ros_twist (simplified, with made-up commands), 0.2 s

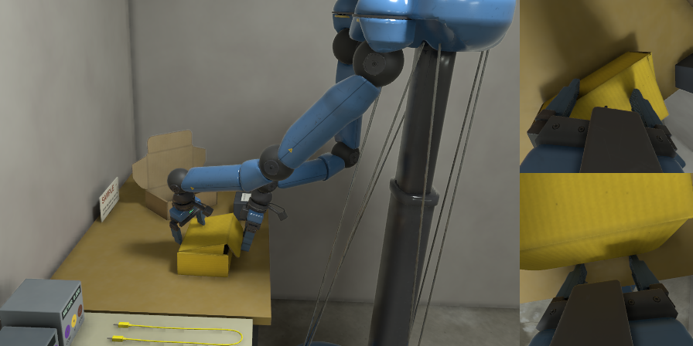R 381 -64 54, 25 0 -97, 0 -100 0, 80. L 566 -48 88, -6 -37 -93, -58 -74 34, 94. Base. Camera 316 1309 798, 2 -94 -34, -100 -4 4

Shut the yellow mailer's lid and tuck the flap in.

right_twist: {linear: {x: 0.047, y: 0.003, z: 0.102}, angular: {x: 0.00, y: 0.00, z: 0.00}}
right_gripper: {position: 0.080}
left_twist: {linear: {x: 0.007, y: 0.007, z: 0.023}, angular: {x: -0.32, y: 0.15, z: 0.07}}
left_gripper: {position: 0.094}
cmd_vel: {linear: {x: 0.000, y: 0.000}, angular: {z: 0.00}}
